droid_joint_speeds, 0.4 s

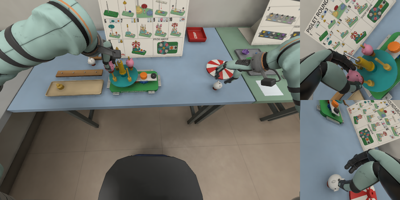R joints 34 60 3 111 109 -99 16, 517 -307 69, 0 0 -100, 70 71 0, 27, tips 13 20 104, 20 59 105, 5 59 105. L joints 83 61 -45 126 105 -129 119, 513 153 151, -2 7 -100, -100 -1 1, 27, tips 12 -17 104, 20 -55 105, 6 -59 106. Torso joints 134. Base. Head 1 46. Camera 213 1 440, 47 1 -88, 2 -100 -1

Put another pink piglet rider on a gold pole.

[0.00, 0.00, 0.00, 0.00, 0.00, 0.00, 0.00, 0.67, 0.000, 0.000, 0.000, 0.000, 0.000, 0.000, 0.000, 0.000, 0.000, -0.22, -0.10, -0.07, 0.04, -0.30, 0.00, 0.11, 0.85, 0.000, 0.000, 0.000, 0.000, 0.000, 0.000, 0.000, 0.000, 0.000, 0.000, 0.000, 0.000, 0.000, 0.00, 0.00]
